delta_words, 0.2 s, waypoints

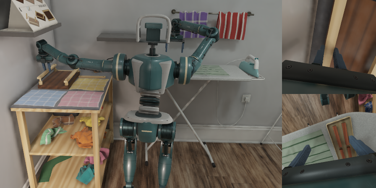R 268 409 1858, 0 100 0, -99 0 10, 110. L -705 570 1798, 0 98 22, 100 0 0, 25. Base. Camera 660, 1 39 92, 100 -3 0

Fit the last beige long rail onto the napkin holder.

R right 0 L down 3 close 14 B500500500
